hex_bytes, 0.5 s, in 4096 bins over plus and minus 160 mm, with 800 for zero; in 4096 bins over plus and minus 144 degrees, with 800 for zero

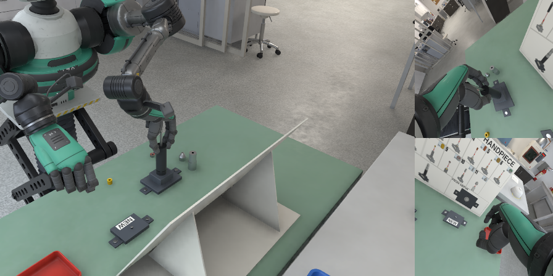R -221 505 568, 7 100 4, 76 -3 -64, 11, tips 17 28 106, 18 65 108, 7 43 74, -10 41 66, -21 39 59. L -82 540 776, 0 100 -1, -55 -1 -84, 20, tips 16 -28 124, 24 -63 125, 6 -64 125, -10 -40 62, -21 -40 56. Base. Camera 656, 3 55 84, 100 -6 0

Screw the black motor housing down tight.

800800800800800800E238008008008008008008008008008008008008008008008067F77FC7FE7F8B8AF058008008008008008008008008008027F57DB7F57EF7D2800800800
